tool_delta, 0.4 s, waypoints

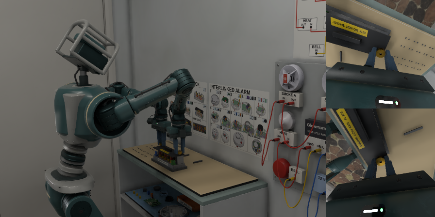R 60 544 1744, 0 100 -1, 93 1 37, 23. L -26 545 1893, -1 100 0, -59 -1 81, 25. Base. Camera 646, -1 19 98, 100 3 0

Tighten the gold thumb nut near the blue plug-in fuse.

R501500500500500499515 L500501500499500500515 B500500500
